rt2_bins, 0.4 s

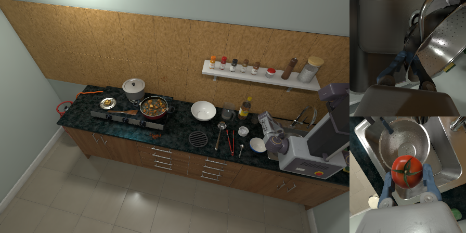R 354 -242 1049, 13 48 -87, 96 -26 0, 59. L 344 -26 862, 8 -49 -87, 15 -85 50, 4. Base. Camera -784 737 2336, 63 14 -77, 23 -97 1

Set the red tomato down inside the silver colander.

0 128 128 128 128 128 128 53 137 106 91 129 128 128 255 128 128 128
